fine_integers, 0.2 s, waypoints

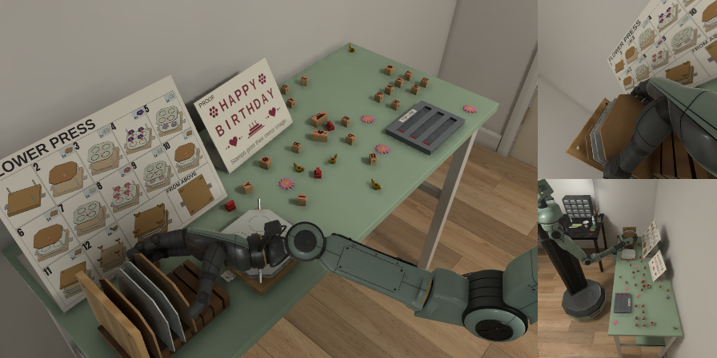R 119 729 113, -75 65 -12, 66 75 1, 115, tips 20 -27 139, 27 138 141, 5 138 143, -16 138 139. Base. Camera -359 512 823, 72 4 -69, 5 -100 -1
11886,72851,11275,-5994,-16150,-5379,11520,2025,-2655,13949,2728,13837,14148,507,13803,14282,-1598,13768,13872,0,0,0

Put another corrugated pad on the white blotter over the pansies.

11767,72933,11274,-5979,-16148,-5334,11520,1924,-2355,14049,2727,12888,14553,508,13220,14459,-1599,13468,13972,-6,0,6
